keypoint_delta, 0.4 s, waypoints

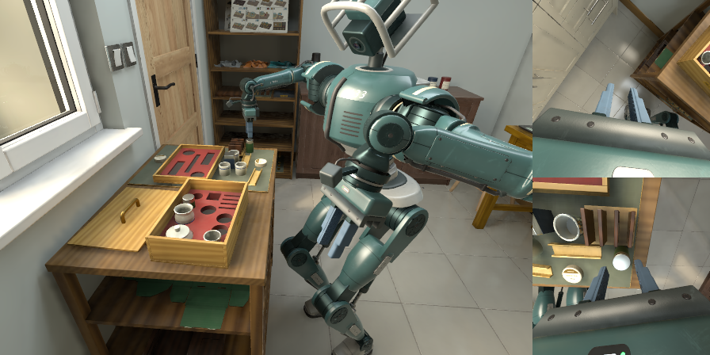R -72 475 1273, 0 100 0, -19 0 98, 46. L 115 347 388, -32 94 -13, -37 1 93, 26. Base. Camera 578, 1 49 87, 100 -1 0

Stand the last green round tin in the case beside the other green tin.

R500542500501500501500500501 L500500500 B500500500
